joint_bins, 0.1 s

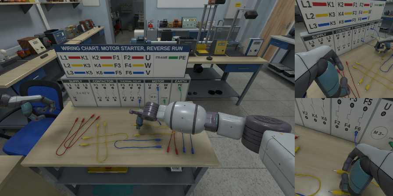R joints 79 28 -88 94 -140 58 -94, 718 65 850, -11 32 -94, 99 -3 -13, 0, tips 23 43 134, 29 68 136, 9 57 78. L joints 106 80 -109 81 141 -51 -33, 643 542 1022, -16 -47 -87, -94 34 -1, 13, tips 24 -35 133, 26 -82 136, 8 -54 93. Torso joints 531. Base. Head 0 38. Camera 161 -1 1520, 79 0 -62, 0 -100 0

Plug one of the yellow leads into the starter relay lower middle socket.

128 122 134 122 137 142 144 0 129 129 127 129 126 127 128 127 129 128 128 128 129 128 128 128 27 128 128 128 128 128 128 128 128 128 128 128 128 128 128 128
